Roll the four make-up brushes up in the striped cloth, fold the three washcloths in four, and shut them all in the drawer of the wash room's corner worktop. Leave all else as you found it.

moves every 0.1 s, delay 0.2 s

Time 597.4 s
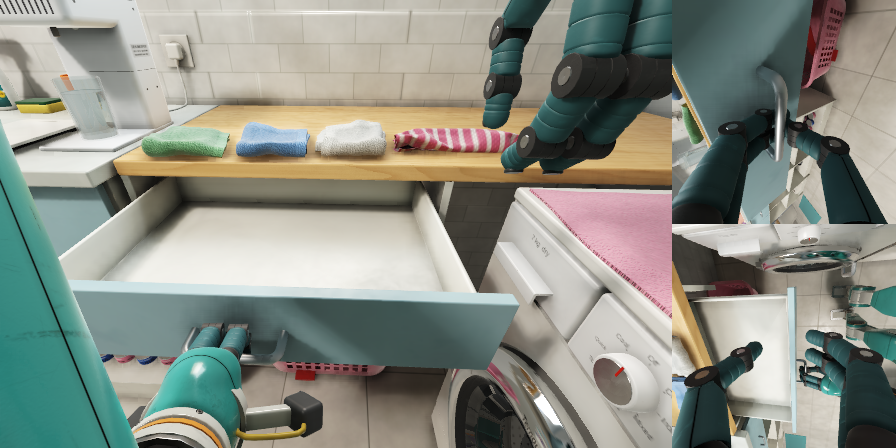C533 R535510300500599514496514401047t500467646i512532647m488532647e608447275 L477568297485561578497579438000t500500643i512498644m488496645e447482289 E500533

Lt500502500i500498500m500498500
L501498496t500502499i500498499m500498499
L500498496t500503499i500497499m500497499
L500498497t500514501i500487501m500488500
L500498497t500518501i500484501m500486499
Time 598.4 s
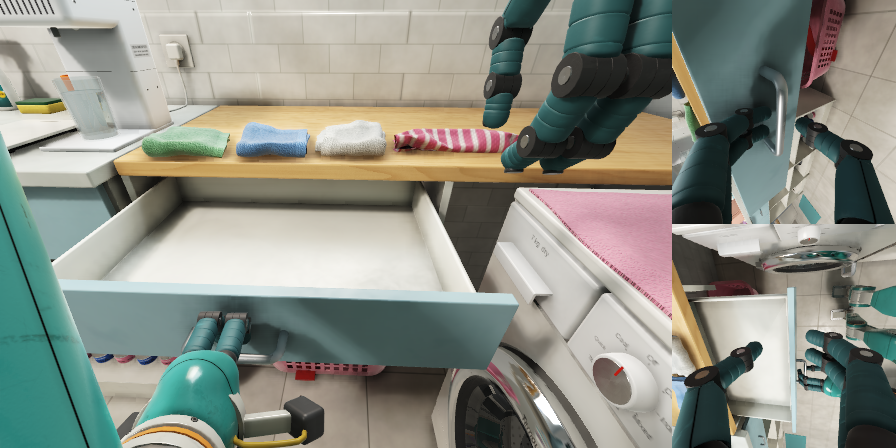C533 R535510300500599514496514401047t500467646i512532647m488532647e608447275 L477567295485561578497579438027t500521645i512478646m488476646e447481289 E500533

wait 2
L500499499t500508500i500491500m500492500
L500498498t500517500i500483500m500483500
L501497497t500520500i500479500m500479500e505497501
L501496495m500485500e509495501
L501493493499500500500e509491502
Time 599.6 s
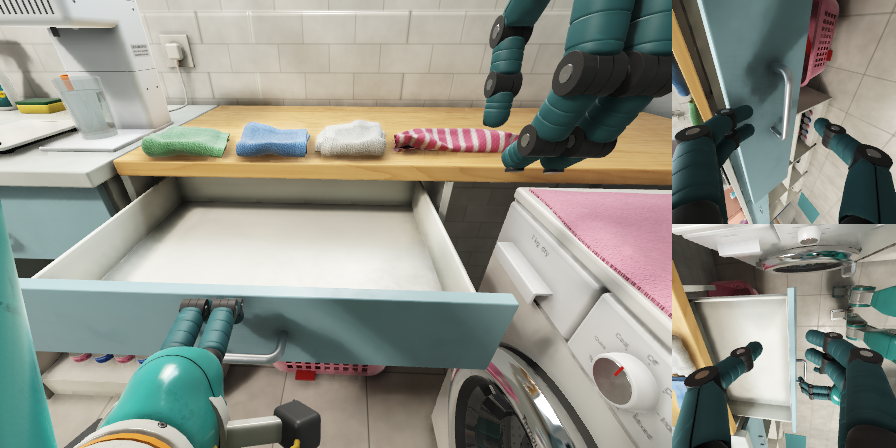C533 R535510300500599514496514401047t500467646i512532647m488532647e608447275 L477560291485564575497576435067t500543646i512458647m488459647e450475290 E500533

L486472503490500500500e466459498
L484472506490501499500e458459493
L482471509491502498500
L479471511491502498500
L479473515492502498500
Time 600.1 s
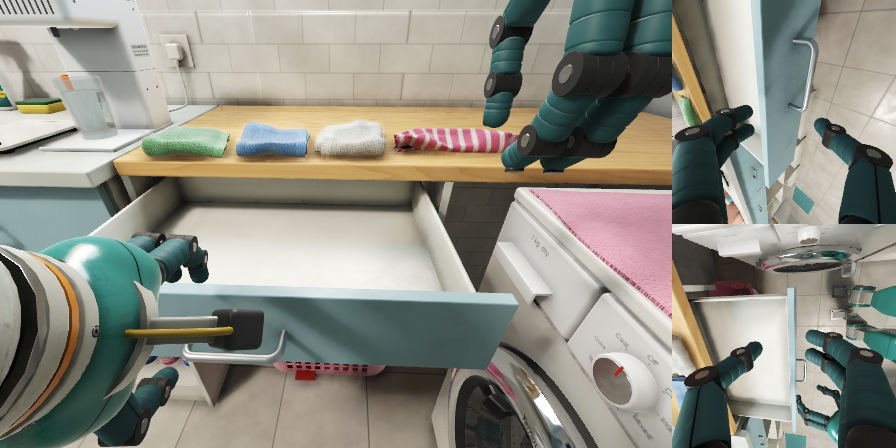C533 R535510300500599514496514401047t500467646i512532647m488532647e608447275 L470546292486577562496562422068t500543646i512458647m488459647e434455290 E500533

L478476519494502498500
L477479524496502497500
L476482528498503496500
L475485531500503495500
L475486533500503495500e464495470
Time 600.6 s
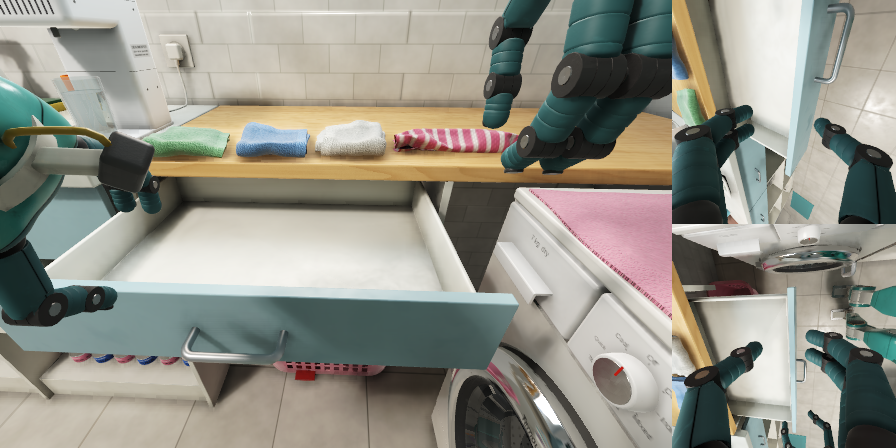C533 R535510300500599514496514401047t500467646i512532647m488532647e608447275 L458533302492584553496553415068t500543646i512458647m488459647e409434277 E500533

L477487534501502496500e469503475
L479490535502502497500e478506482
L482494537502502498500
L486498539503501498500
L489502541504500499500
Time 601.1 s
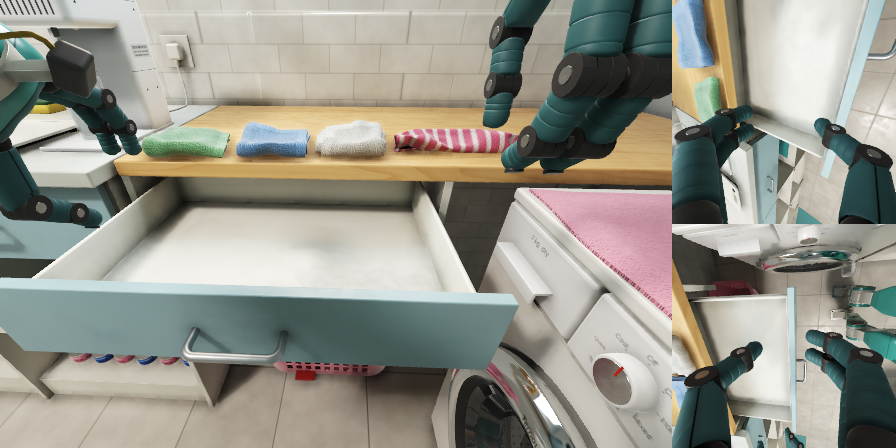C533 R535510300500599514496514401047t500467646i512532647m488532647e608447275 L445526321501584554496554416068t500543646i512458647m488459647e392432263 E500533

L490503541504500500500
L490503541505500500500
L491503541505500500500e511507514
L491504540505500500500e512507515
L492504539505500500500
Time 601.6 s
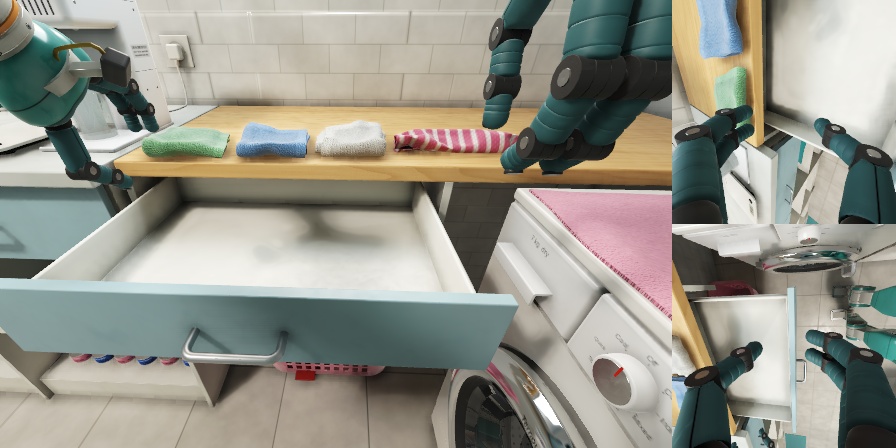C533 R535510300500599514496514401047t500467646i512532647m488532647e608447275 L439527344503580560496560420068t500543646i512458647m488459647e394436266 E500533

L493505537504500500500
L495505534
L497507530502500500500
L498509526501500500500
L499508521
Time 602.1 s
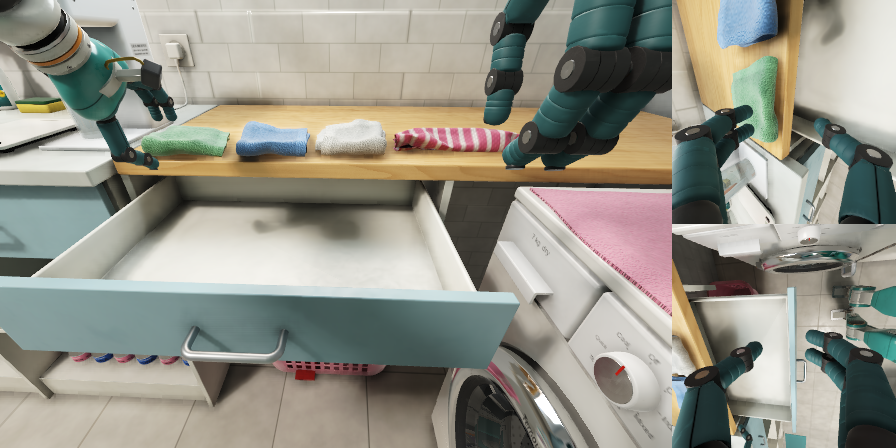C533 R535509300500599514496514401047t500467646i512532647m488532647e608447275 L436529364503576565496565424068t500543646i512458647m488459647e401440275 E500533

L500506516
L500504510e503510504
L500502506e498509500
hold
hold
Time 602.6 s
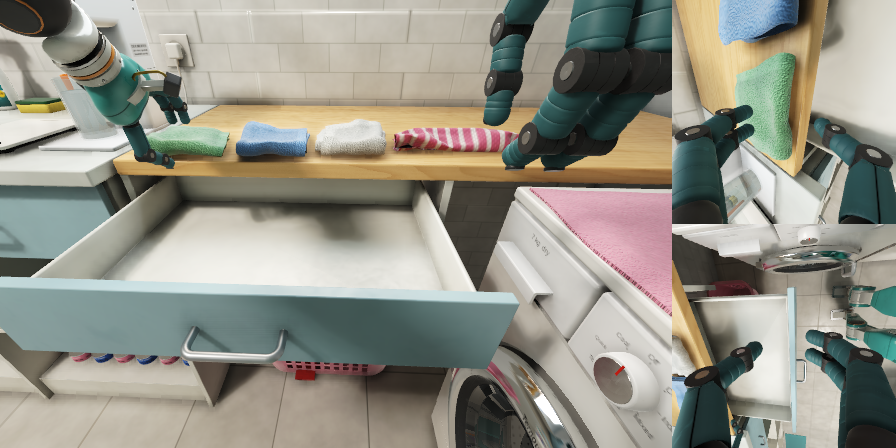C533 R535509300500599514496514401047t500467646i512532647m488532647e608447275 L436533373503576565496565424068t500543646i512458647m488459647e407446280 E500533

hold
hold
L500501501
L499503501
L500507503
L500510505
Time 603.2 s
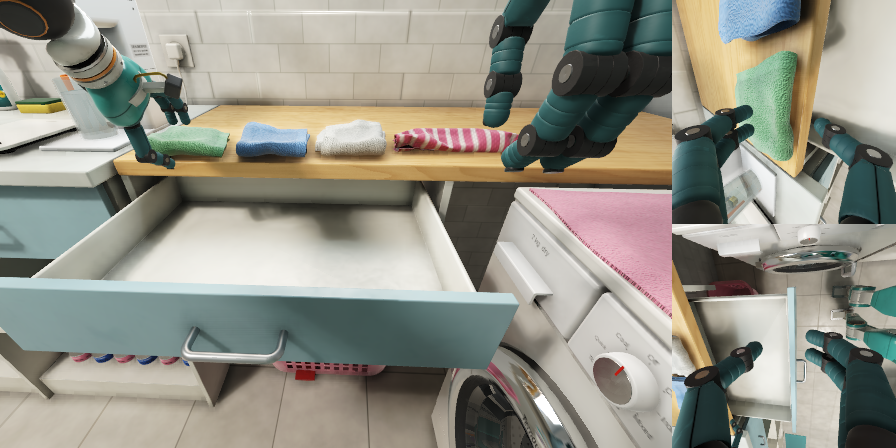C533 R535510300500599514496514401047t500467646i512532647m488532647e608447275 L436534374503576565496565424068t500543646i512458647m488459647e407447280 E500533

L500511505
L500512505
L500511505
L501509503
L500507502
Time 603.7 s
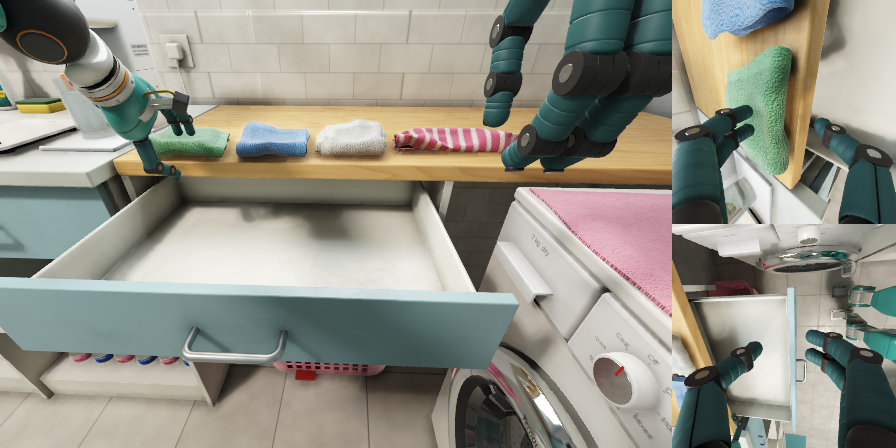C533 R535510300500599514496514401047t500467646i512532647m488532647e608447275 L436540376503576565496565424068t500543646i512458647m488459647e409451282 E500533

L499506501
L500506501
L500506500
L500504500
L500503500
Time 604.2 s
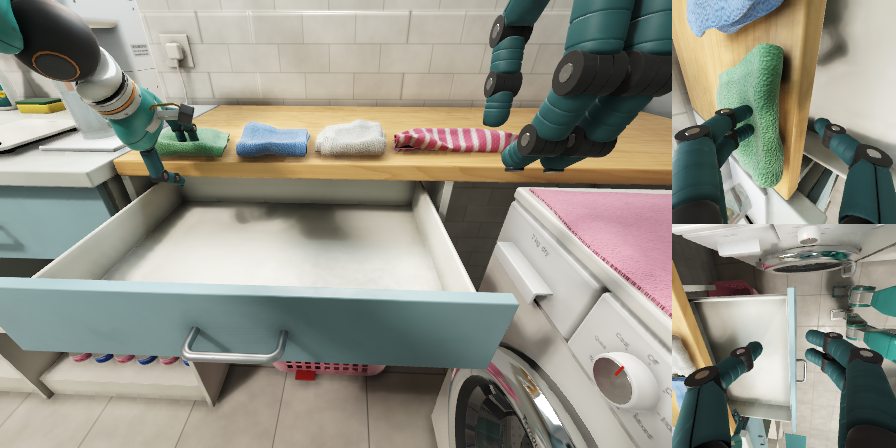C533 R535510300500599514496514401047t500467646i512532647m488532647e608447275 L436543377503576565496565424068t500543646i512458647m488458647e410455283 E500533

hold
Li500501499
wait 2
L500500499t500495500i500505500m500505500
L500500497
L500500496500500500500t500495500
